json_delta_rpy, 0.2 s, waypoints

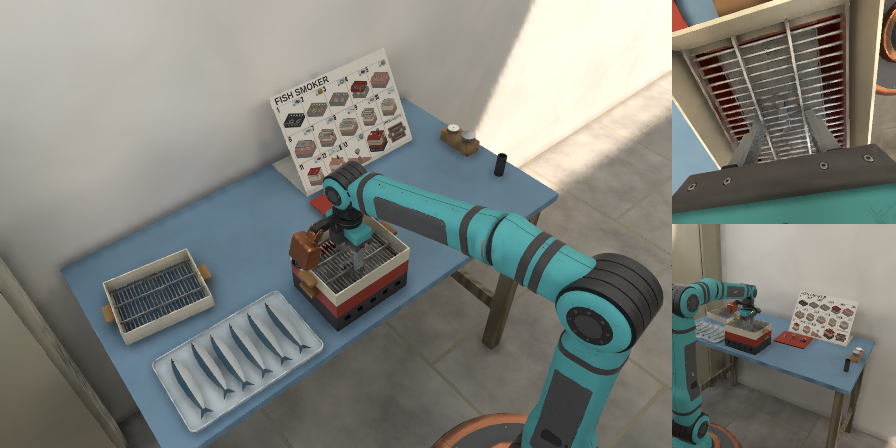R 585 220 916, 1 0 -100, -96 -27 -1, 57. Base. Camera -237 556 1933, 65 -24 -72, -38 -92 -3

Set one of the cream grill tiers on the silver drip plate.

{"arm": {"position": {"x": 0.0, "y": -0.1, "z": -0.4}, "rotation": {"roll": 0.2, "pitch": 0.2, "yaw": 0.0}, "grip": 0.57}, "base": {"forward": -0.1, "left": 0.2, "turn_left": 0.0}}
